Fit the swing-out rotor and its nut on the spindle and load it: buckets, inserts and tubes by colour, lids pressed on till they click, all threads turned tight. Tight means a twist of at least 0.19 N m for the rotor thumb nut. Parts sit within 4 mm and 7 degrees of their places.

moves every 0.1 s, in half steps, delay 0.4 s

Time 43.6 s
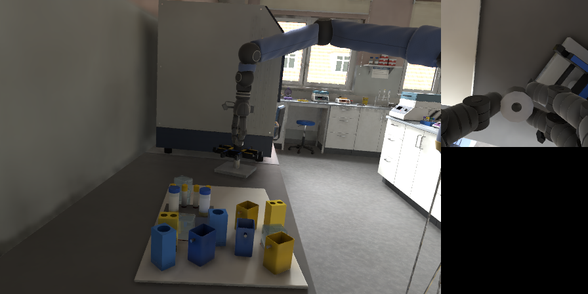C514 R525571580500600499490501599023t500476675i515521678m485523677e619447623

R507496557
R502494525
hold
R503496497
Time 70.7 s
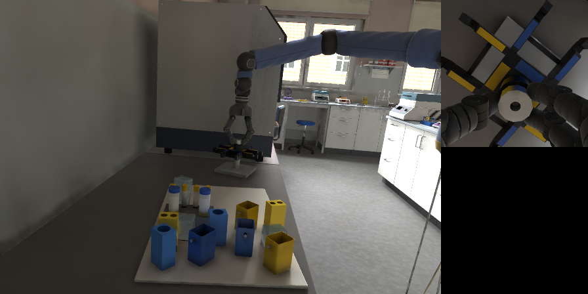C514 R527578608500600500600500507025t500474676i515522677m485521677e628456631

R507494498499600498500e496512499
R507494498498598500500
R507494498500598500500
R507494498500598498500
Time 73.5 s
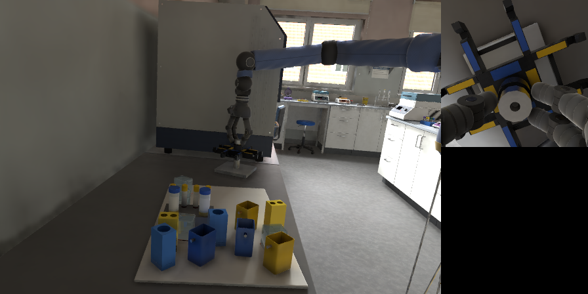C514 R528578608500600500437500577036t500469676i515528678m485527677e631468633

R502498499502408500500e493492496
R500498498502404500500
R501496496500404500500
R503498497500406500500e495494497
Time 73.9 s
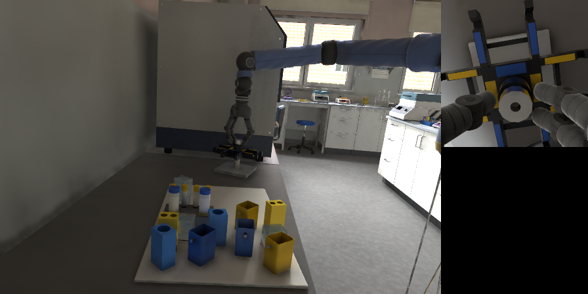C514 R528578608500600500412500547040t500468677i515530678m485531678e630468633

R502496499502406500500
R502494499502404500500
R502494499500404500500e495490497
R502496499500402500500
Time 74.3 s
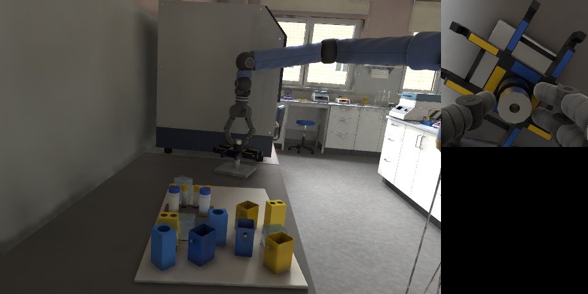C514 R528578608500600500401500487040t500468677i515530678m485531678e630466632

R503496497502400500500
R503496497502402500500e491490494
R502496499500402500500
R502496499500400500500
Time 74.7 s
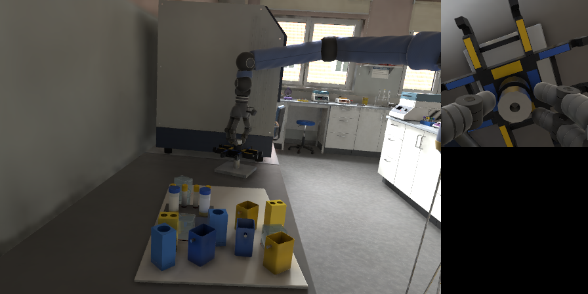C514 R528578609500600500434500425040t500468677i515530678m485531678e630464632

R502496499500400500500e491490494
R501496496500402502500
R503496497501402502500t500501500m500499500
R502496499502426500500t500509500i500492501m500491500e491492494
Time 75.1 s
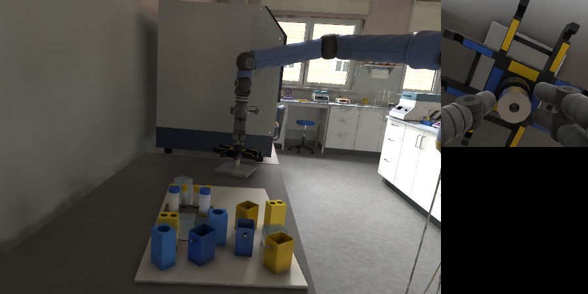C514 R528578609500600500511500401040t500468677i515530678m485531678e629461631

R502496499500464500500t500512500i500489501m500488500
R502496499500488500500i500489500m500489500
Rt500501499i500501499m500501499
Rt500507496i500498497m500499498
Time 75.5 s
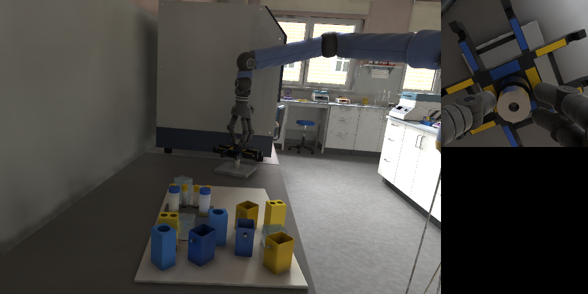C514 R528578608500600500567500426039t500468677i515530678m485531678e629459631

Rt500514493i500493495m500494496
Rt500516493i500491496m500491496
R505496497500524500500t500517494i500489497m500490497
R505494497500560500500
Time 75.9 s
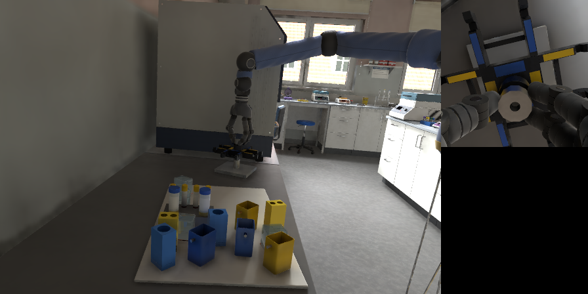C514 R527578608500600500575500433028t500473677i515524678m485523678e628458631

R505494497500582500500e496514499
R505494497500590500500
R503494497500578500500
R503496497500558500500
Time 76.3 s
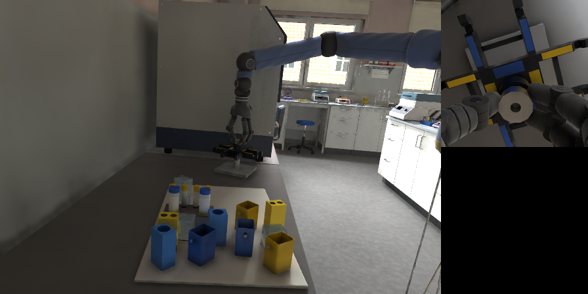C514 R527578609500600500566500425024t500475676i515523677m485521676e629458631

R503494495500544500500e495502497
R503494495500542500500
R503494495500542500500
R503494497500540500500
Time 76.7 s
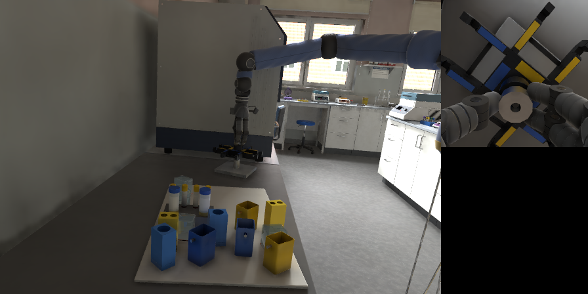C514 R527578609500600500514500401024t500475676i515523677m485521677e629461632

R503494497500540500500
R503494495500542500500
R503494495500542500500
R503494495500540500500
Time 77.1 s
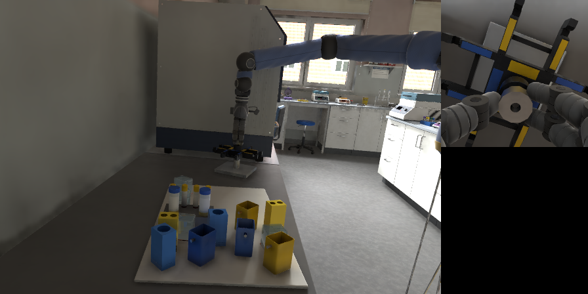C514 R528578609500600500480500402024t500475676i515523677m485521677e629462632

R501494494500540500500
R501494496500540500500e493504496
R501494496500540500500
R501494494500542500500e491488494
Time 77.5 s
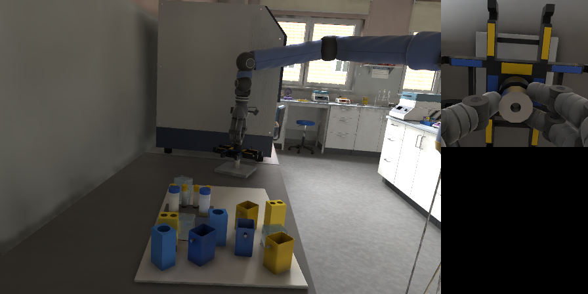C514 R528578609500600500452500412024t500475676i515523677m485521677e630463632

R501494496500540500500t500514495i500491497m500492497
R501494496500540500500t500516494i500490497m500491497e495494497
R501494496500540500500
R501494496500540500500
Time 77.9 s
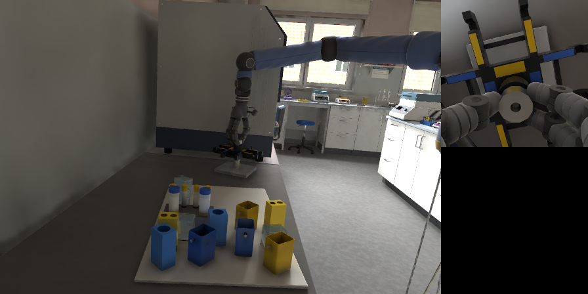C514 R528578609500600500431500428024t500475676i515523677m485521677e629463632

R501494496500540500500
R501494496500540500500
R501494496500540500500
R501494496500540500500
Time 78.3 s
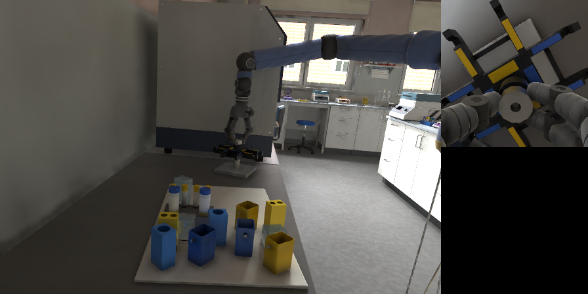C514 R528578609500600500411500455024t500475676i515523677m485521677e629462632

R501494496500540500500e495500497
R501494496500540500500
R501494496500542500500e495496497
R501494496500542500500e491486494
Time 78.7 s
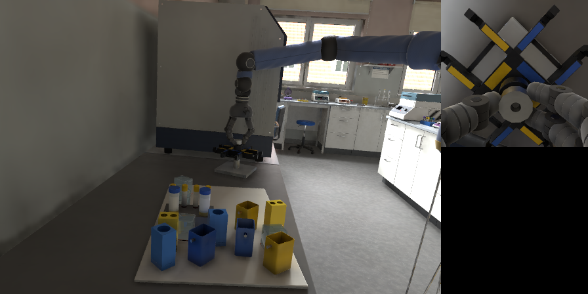C514 R528578609500600500402500482024t500475676i515523677m485521677e629463632

R501494496500534500500
R499494496500524500500
R499494496500518500500
R503496497500494500500
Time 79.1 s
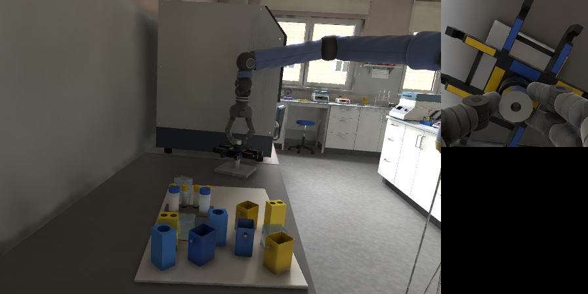C514 R528578609500600500401500512024t500475676i515523677m485521677e629461632

hold
hold
hold
hold
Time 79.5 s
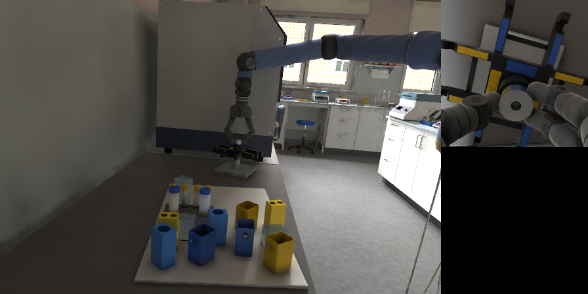C514 R528578609500600500402500520024t500475676i515523677m485521677e629461632

R501496496500508500500
R501496496500514500500
R501496496500518500500
R501496496500518500500
R501496496500514500500
